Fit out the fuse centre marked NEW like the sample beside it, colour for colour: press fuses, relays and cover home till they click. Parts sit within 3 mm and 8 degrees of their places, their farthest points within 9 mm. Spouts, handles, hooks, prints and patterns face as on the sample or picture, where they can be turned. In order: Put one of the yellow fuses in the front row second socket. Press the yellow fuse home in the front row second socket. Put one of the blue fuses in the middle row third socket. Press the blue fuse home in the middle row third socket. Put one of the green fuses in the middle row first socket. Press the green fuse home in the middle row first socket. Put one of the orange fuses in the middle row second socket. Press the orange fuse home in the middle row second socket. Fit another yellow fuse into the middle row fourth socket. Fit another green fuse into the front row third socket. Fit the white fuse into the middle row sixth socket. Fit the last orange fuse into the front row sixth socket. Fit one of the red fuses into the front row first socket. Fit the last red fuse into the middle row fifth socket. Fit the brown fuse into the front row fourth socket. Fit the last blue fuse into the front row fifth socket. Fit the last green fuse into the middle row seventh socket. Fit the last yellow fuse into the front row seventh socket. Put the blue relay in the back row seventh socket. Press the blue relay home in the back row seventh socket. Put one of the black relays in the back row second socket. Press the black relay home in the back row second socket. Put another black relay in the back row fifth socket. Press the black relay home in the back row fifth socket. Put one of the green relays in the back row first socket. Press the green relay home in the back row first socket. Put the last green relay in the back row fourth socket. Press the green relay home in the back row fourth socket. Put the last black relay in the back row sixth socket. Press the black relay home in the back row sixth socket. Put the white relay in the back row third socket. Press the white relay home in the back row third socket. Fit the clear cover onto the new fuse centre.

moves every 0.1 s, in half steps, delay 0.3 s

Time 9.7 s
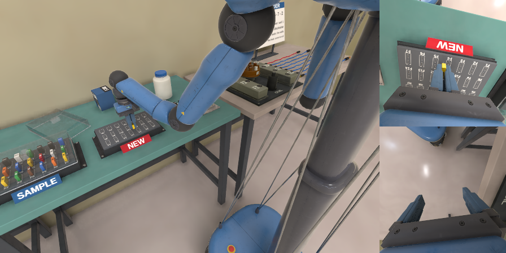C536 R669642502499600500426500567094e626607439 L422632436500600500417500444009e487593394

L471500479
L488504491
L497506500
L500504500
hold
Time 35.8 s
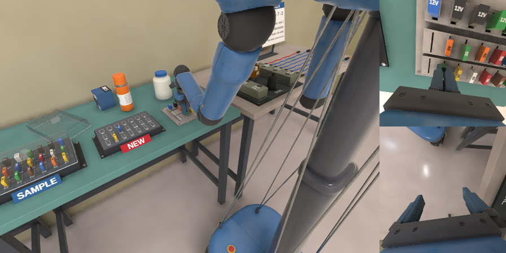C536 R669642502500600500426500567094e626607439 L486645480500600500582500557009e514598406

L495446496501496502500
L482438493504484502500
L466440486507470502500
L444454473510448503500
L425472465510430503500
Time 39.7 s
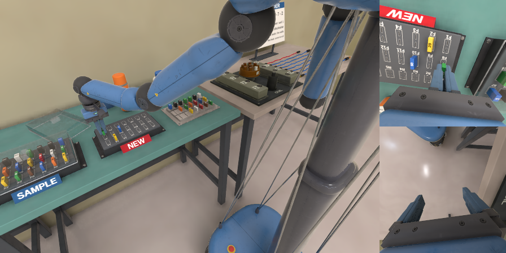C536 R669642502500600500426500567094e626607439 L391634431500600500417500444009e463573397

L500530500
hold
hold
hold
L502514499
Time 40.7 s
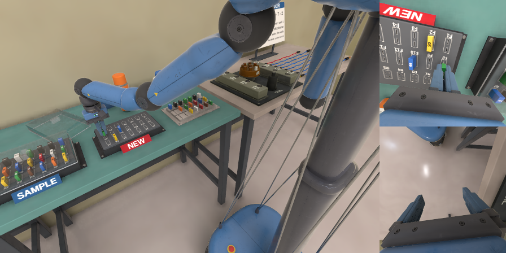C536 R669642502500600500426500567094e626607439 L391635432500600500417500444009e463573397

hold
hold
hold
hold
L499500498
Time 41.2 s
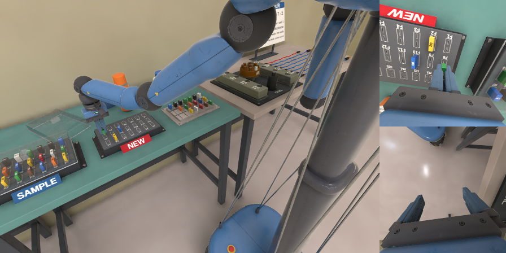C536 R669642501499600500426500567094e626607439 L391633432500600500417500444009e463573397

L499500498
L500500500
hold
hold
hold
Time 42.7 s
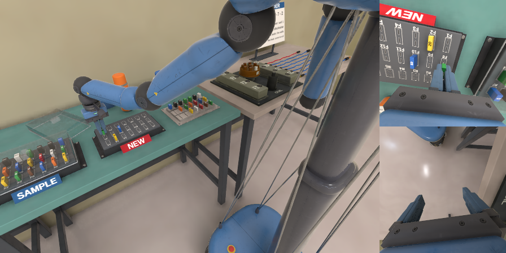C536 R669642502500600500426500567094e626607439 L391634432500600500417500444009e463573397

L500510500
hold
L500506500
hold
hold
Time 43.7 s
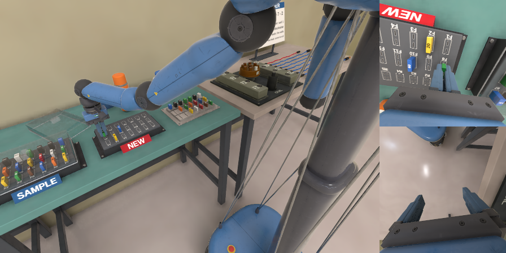C536 R669642501499600500426500567094e626607439 L391636431500600500417500444009e463572397

hold
L498512501
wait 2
L498508501
L498502501502500499511
hold
L498502501500500500500
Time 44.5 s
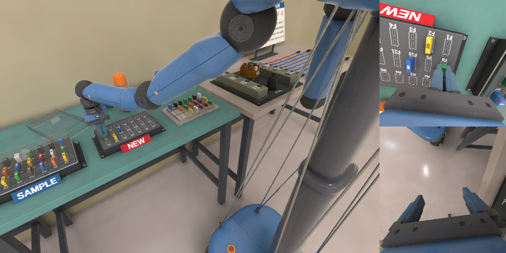C536 R669643501499600500426500567094e626607439 L391637431500600500417500444009e463572397

hold
hold
hold
L502496499
L502488499
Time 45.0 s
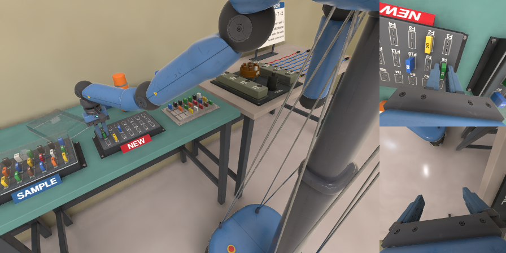C536 R669642502500600500426500567094e626607439 L391638432500600500417500444020e463572397

L500478500
L500474500
L500474500
L500484500
L500492500
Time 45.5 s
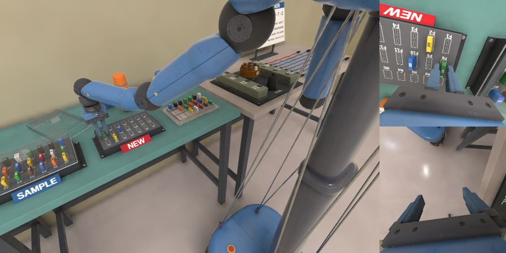C536 R669642502500600500426500567094e626607439 L391634432500600500417500444020e463573397

hold
hold
L500500500500500500481
hold
hold
hold
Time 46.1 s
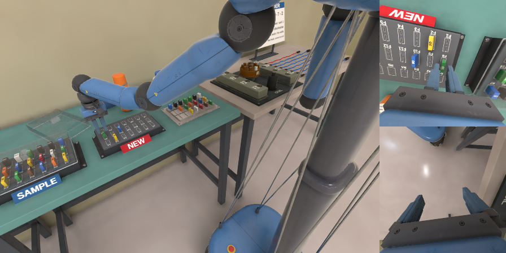C536 R669642502500600500426500567094e626607439 L391631432500600500417500444020e463573397

L502502499
L500510497
L499520498
L500524500
L501530502
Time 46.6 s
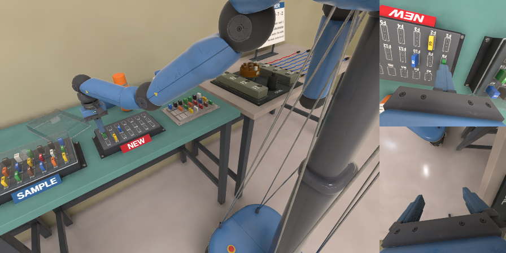C536 R669642502500600500426500567094e626607439 L391631432500600500417500444000e463573397

L498532501
L498530501
hold
hold
L498512501
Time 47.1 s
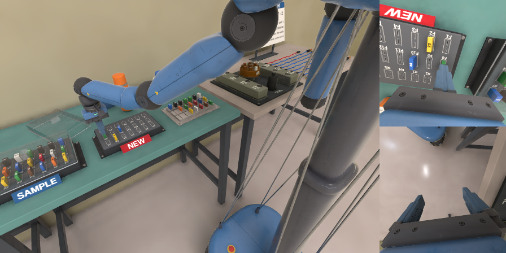C536 R670643501499600500426499567094e626607439 L391634431499600500417499444000e463572397

L498496501500500497522
L501488502
L506480505
L525478513
L541482524
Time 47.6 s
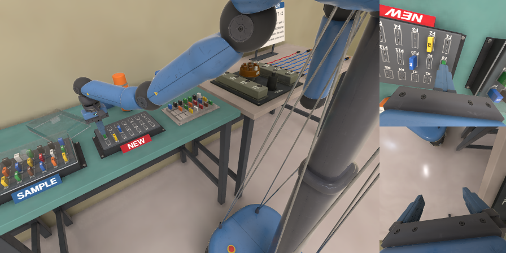C536 R669643501500600500426500567094e626607439 L391634431500600500417500444000e463572397

L556490537
L569498550
L577502554
L581502556500502500500
L584500557
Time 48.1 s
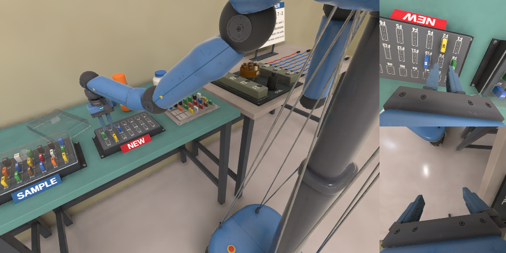C536 R669642501499600500426500567094e626607439 L399629437500600500417500444022e469578399

L584500557
L584500557
L584500557
L582500558
L581500556
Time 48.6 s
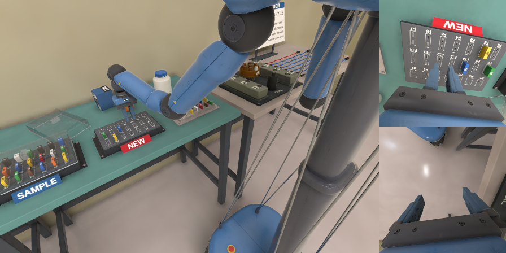C536 R669642502500600500426500567094e626607439 L422630453500600500417500445022e483587403

L581500556
L584500557
L584500557500502500500
L583500555
L583500555
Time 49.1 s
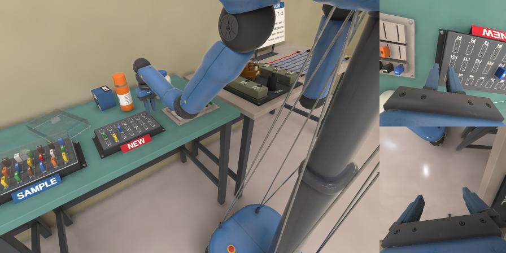C536 R669642502500600500426500567094e626607439 L445630469500600500417500445022e494590408

L580500555
L569500548
L556502540
L539512528
L522522516
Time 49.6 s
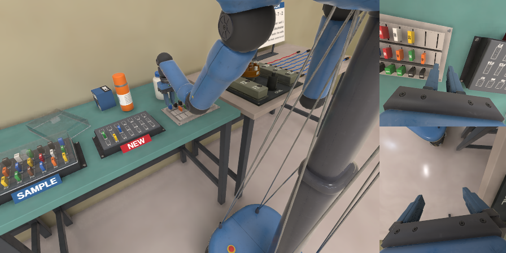C536 R669642502500600500426500567094e626607439 L470630486499600500416499445022e505590416

L509524505
L503518500
L499510498
hold
hold
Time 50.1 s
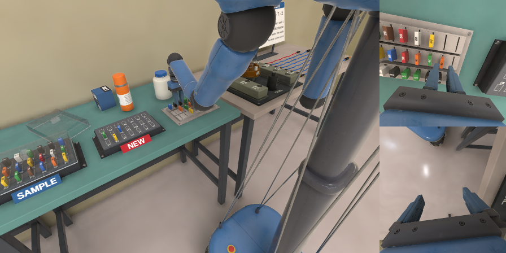C536 R669642502500600500426500567094e626607439 L478634491500600500416499445022e507589418

hold
hold
hold
L502498499
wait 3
L500510500
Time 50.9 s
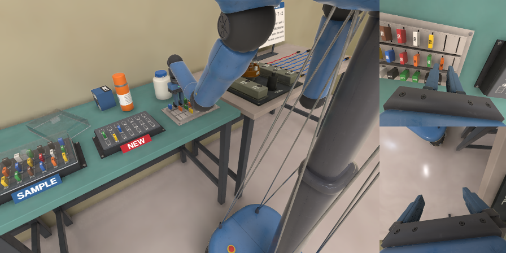C536 R669642502500600500426500567094e626607439 L478635491500600500416500445022e508589418

L500524500500498500500
L500536500499496498500
L500540500
L500530500
L500516500
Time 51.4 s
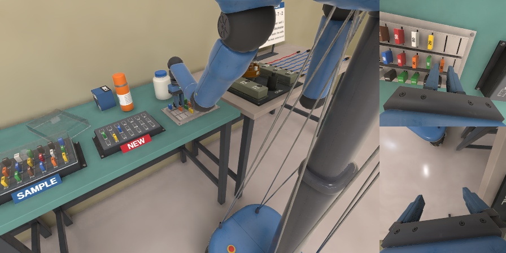C536 R669642502500600500426500567094e626607439 L478639491500600500417500444022e508590417

L500506500
hold
hold
L500498500501500502478
hold
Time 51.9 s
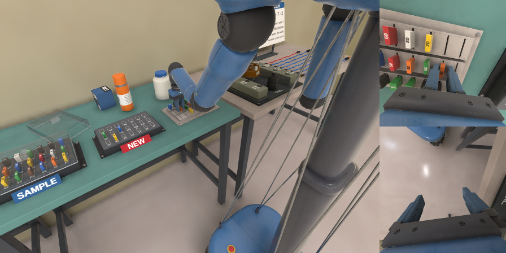C536 R669642502500600500426500567094e626607439 L478645491500600499417500444022e508590417

hold
hold
L499500498500500500500
hold
L499496498
L499488498
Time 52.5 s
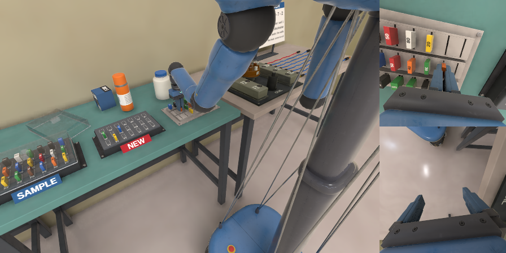C536 R669642502500600500426500567094e626607439 L478644491500600500417500444009e508590417

L498472497
L498452497
L488440491
L474438482
L457448470
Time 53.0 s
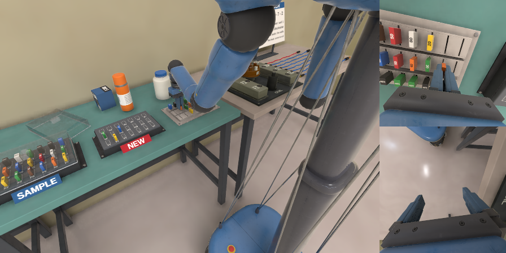C536 R669642502500600500426500567094e626607439 L478640491500600500417500444009e508590417

L437464458
L421480447
L415492442
L414498440
L415500439
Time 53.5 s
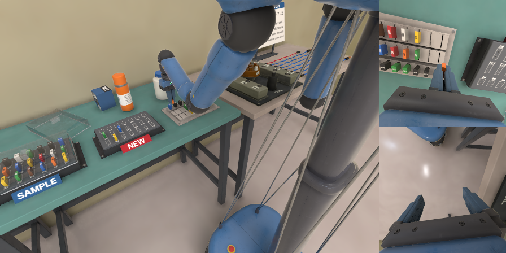C536 R669642502499600500426500567094e626607439 L466627483500600500417500444009e503590415

L415500439
L414500440
L412500442
L414500440
L414498440
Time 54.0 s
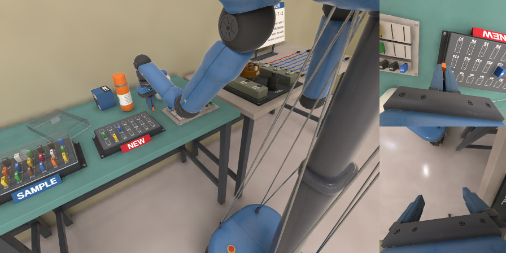C536 R669642502499600500426500567094e626607439 L439626465500600500417501444009e491589407

L414498440
L414500440
L414500440
L422500444
L435500454
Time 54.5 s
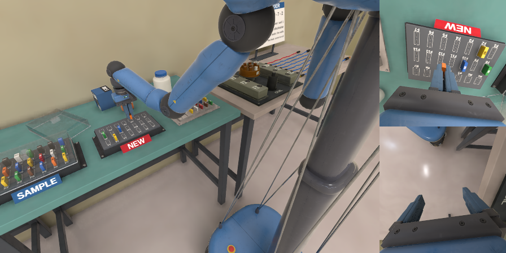C536 R669642502499600500426500567094e626607439 L417626450501600500417501444009e481586403

L453508468
L474520482
L488526491
L496522498
L500516500
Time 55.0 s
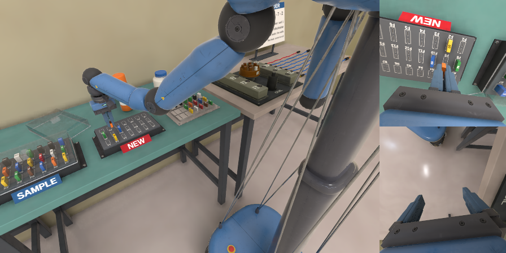C536 R669642501500600500426500567094e626607439 L399628437500600500417501444009e469578399

hold
hold
hold
L501506502
L500512503
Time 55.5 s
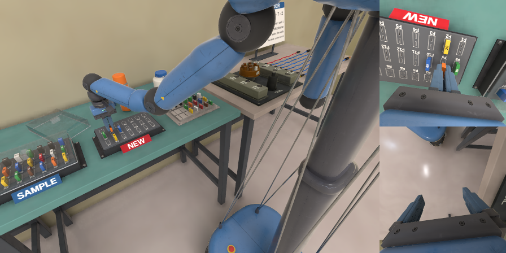C536 R669642502500600500426500567094e626607439 L399633437500600500417500444009e469578398

L498516501
L500518500
L500522500
L500530500
hold
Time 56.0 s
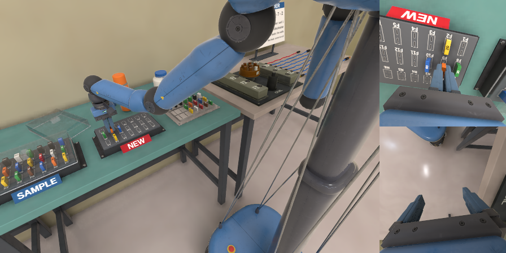C536 R669642502499600500426500567094e626607439 L398635437500600500417500444009e469578399

hold
hold
L502514499
L502498499
L502490499
